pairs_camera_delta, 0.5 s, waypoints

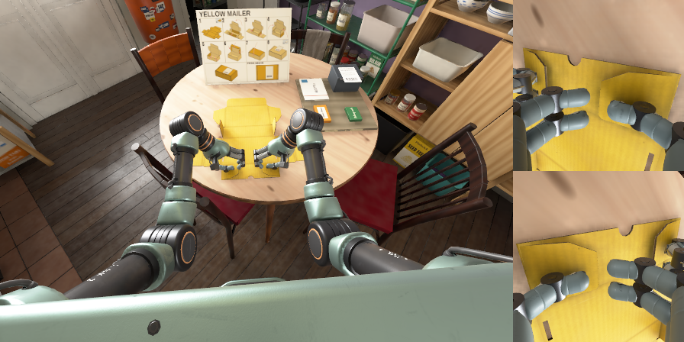R 25 -17 744, -49 50 71, -87 -22 -44, 16, tips 0 -17 130, 12 16 131, -12 16 130. L -70 -13 739, 53 47 70, -85 35 40, 15, tips 0 17 130, 12 -15 131, -12 -16 130. Base. Camera 1395, 0 -54 -84

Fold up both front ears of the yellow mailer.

R: position x=+28 y=-12 z=-12 rotation rx=+1.8 ry=+0.1 rz=+0.0 grip=+1 thumb thumb_x=+0 thumb_y=-1 thumb_z=+0 index index_x=+0 index_y=+0 index_z=+0 middle middle_x=+0 middle_y=+0 middle_z=+0 | L: position x=-30 y=-10 z=-15 rotation rx=+4.2 ry=-1.8 rz=+1.0 grip=+2 thumb thumb_x=+0 thumb_y=+2 thumb_z=+1 index index_x=+0 index_y=+0 index_z=+0 middle middle_x=+0 middle_y=+0 middle_z=+0 | base forward=+0 left=+0 turn_left=+0.0
